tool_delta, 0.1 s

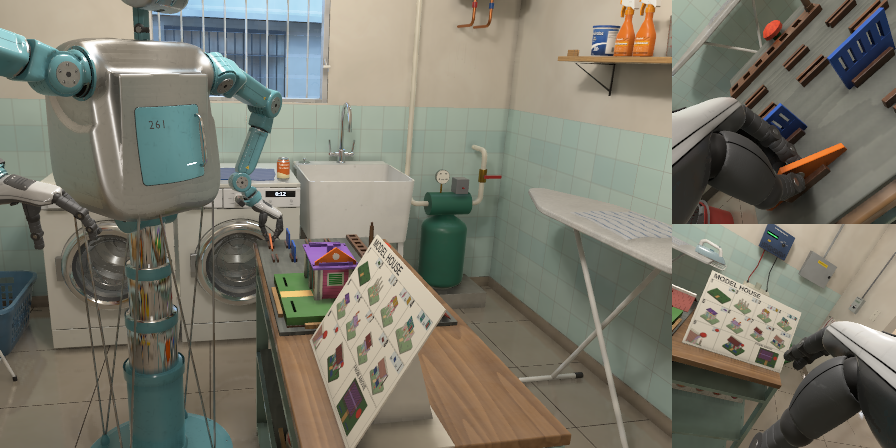R -467 320 985, 33 92 21, 94 -30 -18, 96, tips 15 -12 123, 21 106 124, 4 106 125. L -204 605 1932, 0 100 0, -98 0 -20, 2, tips 15 -36 124, 24 -53 125, 6 -53 125. Base. Camera 1450, 1 27 96, 100 -4 0

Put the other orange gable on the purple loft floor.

R500500500t500500500 L500500494500500500498t500491497i498506498m500504498 B500500500
